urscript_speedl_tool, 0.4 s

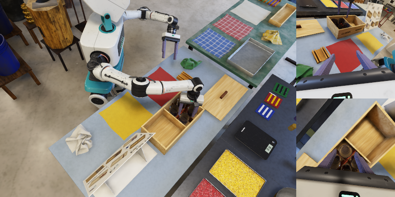R 277 1069 580, -2 99 -14, -99 0 16, 74. L 192 1032 1027, -5 63 -77, -90 -37 -24, 88. Base. Camera 1211, 3 84 54, 100 -4 0

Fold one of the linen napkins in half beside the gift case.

speedl(in_tool([0.000, 0.000, 0.000, 0.00, 0.00, 0.00]), a=5) # right
rq_move(107) # right
speedl(in_tool([0.056, 0.051, 0.130, -0.18, -0.52, 0.95]), a=5) # left
rq_move(79) # left
set_base([0.000, 0.000, 0.000])
